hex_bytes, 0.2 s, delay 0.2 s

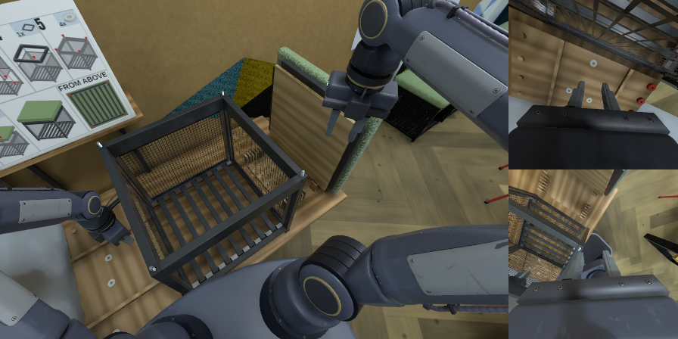R 182 355 346, -1 100 3, 95 2 -30, 36. L -399 712 247, 3 100 2, 79 -1 -62, 32. Base. Camera 881, 0 82 58, 100 0 0

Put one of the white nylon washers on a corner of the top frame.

800800800800800800AC48358019E77F280793BB56800800800
